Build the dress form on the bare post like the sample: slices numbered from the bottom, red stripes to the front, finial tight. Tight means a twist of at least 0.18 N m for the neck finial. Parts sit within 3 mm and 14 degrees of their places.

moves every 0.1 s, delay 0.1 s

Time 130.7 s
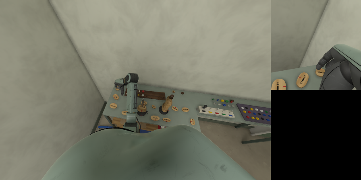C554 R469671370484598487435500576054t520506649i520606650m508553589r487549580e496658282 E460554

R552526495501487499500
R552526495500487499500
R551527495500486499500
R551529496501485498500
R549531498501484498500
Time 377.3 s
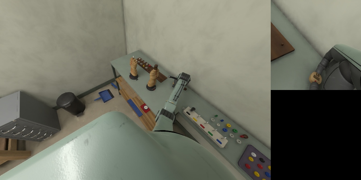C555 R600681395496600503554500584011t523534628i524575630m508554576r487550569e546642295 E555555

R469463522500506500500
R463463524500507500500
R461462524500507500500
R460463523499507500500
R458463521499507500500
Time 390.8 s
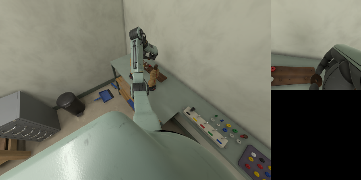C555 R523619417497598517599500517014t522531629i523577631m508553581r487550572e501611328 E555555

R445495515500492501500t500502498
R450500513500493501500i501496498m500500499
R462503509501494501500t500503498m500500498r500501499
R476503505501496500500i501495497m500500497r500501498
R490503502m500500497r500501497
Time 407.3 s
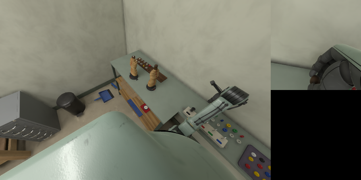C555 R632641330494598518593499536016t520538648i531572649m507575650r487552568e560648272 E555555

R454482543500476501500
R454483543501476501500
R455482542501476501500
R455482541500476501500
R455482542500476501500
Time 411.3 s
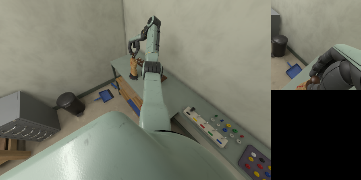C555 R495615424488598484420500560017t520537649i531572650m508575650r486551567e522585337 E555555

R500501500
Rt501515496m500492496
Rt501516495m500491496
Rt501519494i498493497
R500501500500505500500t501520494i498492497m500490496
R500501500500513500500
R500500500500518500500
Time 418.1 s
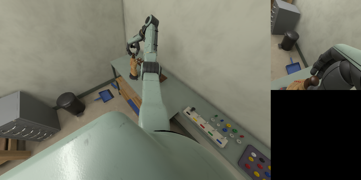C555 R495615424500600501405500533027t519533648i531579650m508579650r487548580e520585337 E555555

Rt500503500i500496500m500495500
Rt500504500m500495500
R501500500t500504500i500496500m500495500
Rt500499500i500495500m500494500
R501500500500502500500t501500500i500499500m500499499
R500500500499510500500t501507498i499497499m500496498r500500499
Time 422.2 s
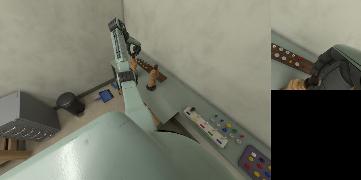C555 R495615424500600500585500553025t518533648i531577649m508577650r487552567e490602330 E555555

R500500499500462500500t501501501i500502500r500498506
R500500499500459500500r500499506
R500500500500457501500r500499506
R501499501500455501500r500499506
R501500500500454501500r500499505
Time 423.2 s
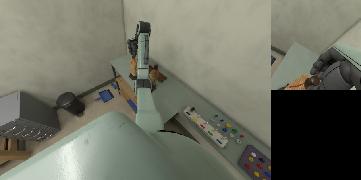C555 R495615424501600500444501583026t519533649i531579650m508579650r487549580e515605331 E555555

R500500500500469502500
R500499499499476501500
R500499499499478500500
R500499500500479500500
R500500500500484501500
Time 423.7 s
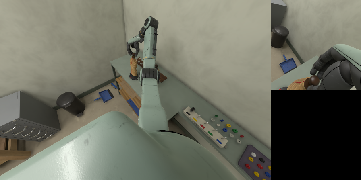C555 R495615424500600500409500543026t519533649i530579650m508579650r487549580e519589336 E555555

hold
R500500500500498500500
hold
R499499500
Rt500504500i500495500m500496500
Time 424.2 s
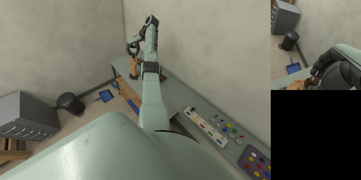C555 R495615424500600500405500532026t519533649i530579650m508579650r487549580e520585337 E555555

Rt500505500i500493500m500495500
Rt500501500i500493500m500495500
Rt500499500m500495500
Rt500504499i500496499m500498499
Rt501513497i499494498m500497498r500500498
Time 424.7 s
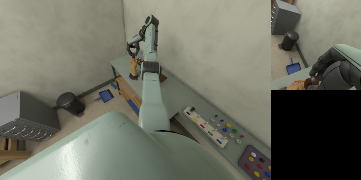C555 R495615424500600500405500532020t519534649i531573651m508573650r487549580e520585337 E555555

R502500500500506500500t502521495i499491497m500494497r500500496
R502500499500515500500t502522493i498490496m500492496
R500500499500520500500t502521494i498488496r500500496
R500500500500522500500m500491496r500500497
R500500500500524500500t504519494r500500497
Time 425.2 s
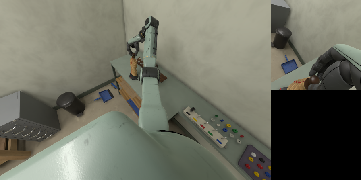C555 R496615424500600500415500553016t518537649i531573650m508574649r487549575e518597334 E555555

R500500500500530500500r500501497
R500500500500537500500
R500500500500541500500t504520494m499491497r500501497
R500500500500542500500
R500500500499544499500r500501497
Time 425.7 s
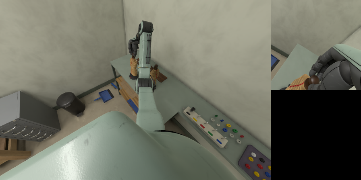C555 R495615424499600500466499594016t518537649i532572651m508573649r487550570e510612328 E555555

R500500500499545499500
R500500500500545499500
R500500500500545499500
R500500500499545499500
R500500500499542499500
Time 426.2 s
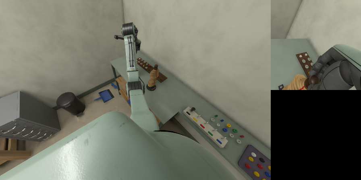C555 R495615424499600501548500587016t519537649i532572651m508573650r487551568e495609328 E555555

R500500500499538499500
R501500500499535499500
R501499500500529500500t505520494i497488496r500501499
R500499500500522500500
R501499500500518500500
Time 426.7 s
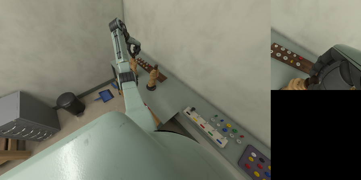C555 R496615424499600500592500540016t519537649i531572651m508573649r487552567e488594332 E555555

R501500500500517500500
R500500500500517500500
R501499500500515500500
R501499500500509500500
hold
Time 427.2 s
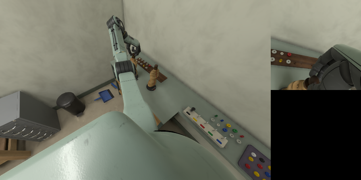C555 R495615424500600500599500511016t519537649i531572651m508572649r487552567e486579335 E555555

hold
Rt504520494m500493497
R501500500t502509498i499494499m500497499
R501500500500498500500t500499500i500501500m500500501
R501500500500492500500m500501500
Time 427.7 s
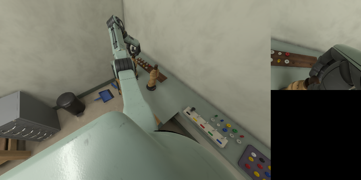C555 R496615424500600500599500511018t519535649i531573651m508573650r487552567e486580335 E555555

R500501500500486500500
R500501500500483500500t500500499i500501500m500501500
R499500499500482500500t500499500i500502500m500502500
R499500499500482500500t500496500i500505500m500506500r500499501
R500500500500479500500t500497500i500505500m500506500r500498506
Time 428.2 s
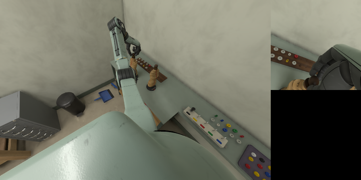C555 R495615424500600500591500541024t519533649i531576651m508576650r487552567e488595332 E555555

R500500500500472500500t500499500m500503500r500497508
R500500499500467500500t500502500i499501499r500497508
R500500499500463500500r500499506
R501500500500459500500r500500504
R501500500500456501500
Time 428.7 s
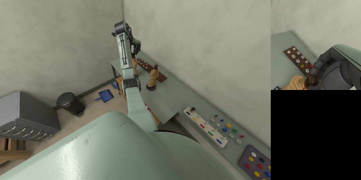C555 R495615424501600500548500588027t519533649i530579650m508579650r487548578e496610328 E555555

R501500500500455501500r500500502
R500500500500455501500r500500501
R500500500500455501500
R500500500500456501500
R502499500499457501500
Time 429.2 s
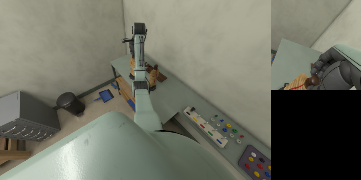C555 R495616424501600501465500594027t519533649i530579650m508579650r487548580e510611329 E555555

R502499500499458501500
R501499500500462502500
R500500500500470502500
R500500500499476501500
R500500499499478500500
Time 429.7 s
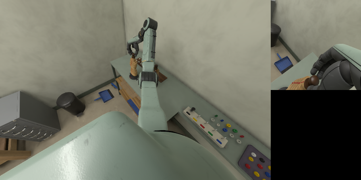C555 R496616424500600500416500554027t519533649i530579650m508579650r487548580e518596334 E555555

R500499500500479500500
R500499500500484500500
hold
R500500499500498501500
hold
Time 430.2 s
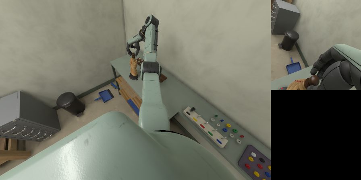C555 R495616424500600500405500532027t519533649i530579650m508579650r487548580e520585337 E555555

R499500500
Rt500504500i500497500m500496500
Rt500506500i500496500m500495500
R500499500t500503500i500496500m500495500
Rt500500499i500496500m500495500
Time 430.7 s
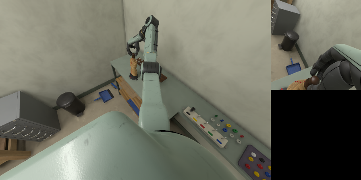C555 R495616424499600500405499533021t519535649i530576650m508575650r487548580e520585337 E555555

Ri500496500m500499500
R500500500i500495500
R501500500500505499500t500505499i500499500m500497499
R501500500500515500500t501512498i500498499m500494498r500500497
R501500499500521500500t501515497i499495498m500492497r500500496
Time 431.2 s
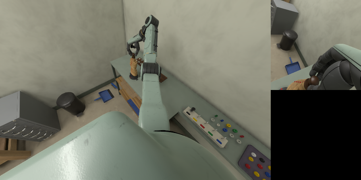C555 R495615424500600500409500542019t519535648i531573650m508573650r487548579e519590336 E555555

R501500499500522500500t502515496i499494498
R500500500500524500500t502515496i498492497m500491496r500500497
R500500500500530500500t502517495i498491497m500490496r500500497
R500500500500537500500t502518495r500500497
R500500500500540500500m499490496r500501497
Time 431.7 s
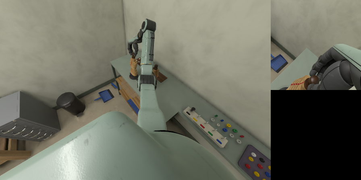C555 R495615424499600500444500583017t520537649i531573650m508573650r487548573e515607330 E555555

R500500500500542500500r500501497
R500500500499544499500
R500500500499545499500r500501497
R500500500500546499500
R500500500500545499500
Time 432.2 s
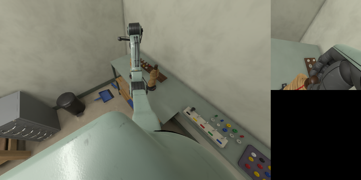C555 R496615424499600500525500597017t520537649i530573650m508573650r487550569e501612327 E555555

R500500500499544499500r500502499
R500500500499542499500
R501500500500539499500
R501500500500536499500
R500500500500528499500
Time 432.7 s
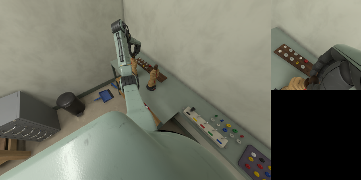C555 R496615424499600500585500552017t520537649i530573650m508573650r487552568e490600331 E555555

R500500500500521500500
R501500499500518500500
R501500500500517500500t500515495i499492497m500492496
R500500500499517500500t500513496i499493498m500494497r500500499
R500500500499516500500t500515496m500493497
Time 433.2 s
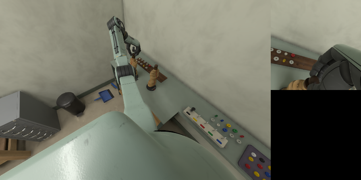C555 R495616424500600500598500518017t520537648i531573650m508573650r487552568e487584335 E555555

R500500499500509500500t500513496i499494498
Rt501515496i499493498
Rt500512497i499494498m500494498
Rt501514496i499493498m500493497
Rt500511497i499495498m500494498
Rt500503499i500499499m500498499
R500500500500498500500t500499500i500501500m499500500
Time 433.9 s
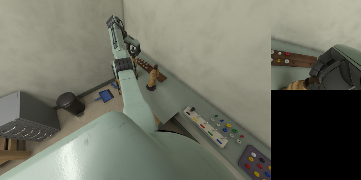C555 R495616424500600500600500510018t520536648i531573650m508573650r487552567e486579335 E555555

R500500500500491500500m500501500
R500500500500485500500t500499500i500501500m500501500
R500500500500483500500i500501500m500501500
R500500499500482500500t500497500i500503500m500504500
R500500499500482500500t500497500
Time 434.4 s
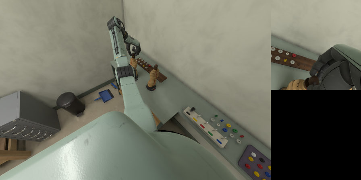C555 R495615424500600500594500535023t520534649i531576650m508576650r487552567e487593333 E555555

R500500500500479500500t500498500
R500500500501472500500t500501500i500502500m500502500r500498505
R500501500500466500500t500501500i499501500r500497507
R502500500500462500500r500497509
R502499500500459501500r500499507
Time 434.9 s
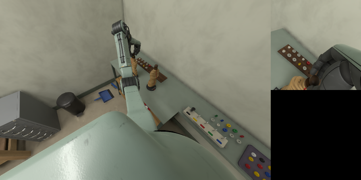C555 R495616424500600500560500580027t520533649i531579650m508579650r487549574e494608328 E555555

R501500499500456501500r500500505
R500500500500455501500r500500503
R500500500500455501500
R501499500500455501500
R501500500500456501500
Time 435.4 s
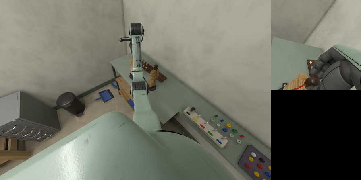C555 R495616424501600500480500598027t520533649i530579650m508580650r487548579e508612328 E555555

R500500500500457501500
R500500500499459501500
R501499500499463501500
R501499500500470502500
R500499500500476502500
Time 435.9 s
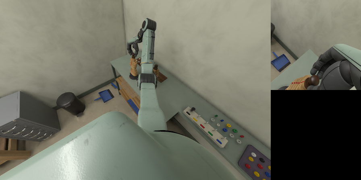C555 R495616424500600501420500560027t520533649i530579650m508580650r487548579e518599333 E555555

R500499500499479501500
R500499500500479500500
R500500500500484500500
R500500499
R500499499500499500500
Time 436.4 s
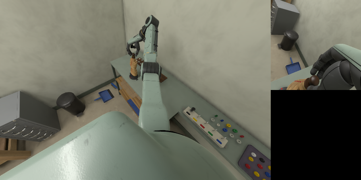C555 R495616424500600500405500533027t520533649i530579650m508580650r487548579e520585337 E555555

hold
R499500500m500499500
Rt500504500i500497500m500495500
Rt500505500i500495500m500494500
Rm500494500
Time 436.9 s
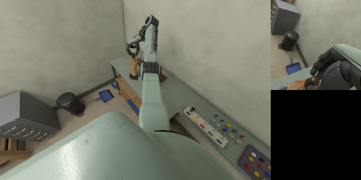C555 R495616424500600500406500533022t520535649i530576650m508575650r487548579e520585337 E555555

Rt500499500i500495500m500494500
Ri500495500m500499499
Rt500506498i500499499m500497498
R501500500500506500500t501515496i499497498m500494497r500500497
R502500500500515500500t501520495i499495498m500492497r500500496
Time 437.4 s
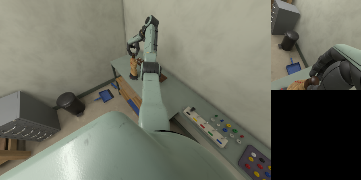C555 R495616424500600500407500536019t520535648i531573650m508574650r487549579e519587337 E555555

R501499499500521500500t501515496m500493497
R500499500500523500500m499492497r500500497
R500500500500524500500t501515496i499493498m499490496r500500497
R500500500500530500500t502518495i499492497r500500497
R500500500500537500500t502519494m500490496r500501497
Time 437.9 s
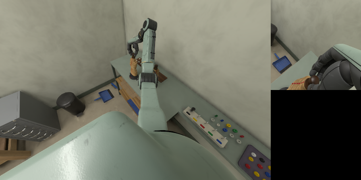C555 R495616424499600500433500574017t520537648i531573650m508573650r487549573e516604332 E555555

R500500500500541499500i498492497r500501497
R500500500500543499500r500501497
R500500500500544500500
R500500500499545500500r500501498
R500500500499546499500
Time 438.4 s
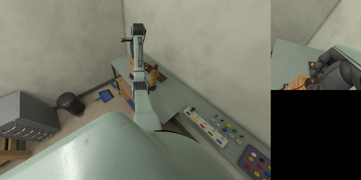C555 R495616424499600500509500600017t520537648i531573649m508573650r487550569e504613327 E555555

R500499500499545499500
R500499500499544499500r500501499
R500499500499542499500
R500499500500538499500
R501499500500535499500
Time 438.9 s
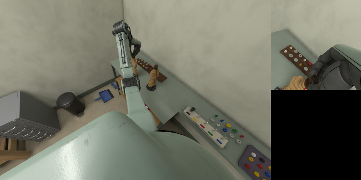C555 R495616424499600500578500562017t520537648i531573649m508573650r487551567e491603330 E555555

R501499500499528499500
R500499500499521499500
R501499499500518500500
R501499500500517500500
R501499500500517500500
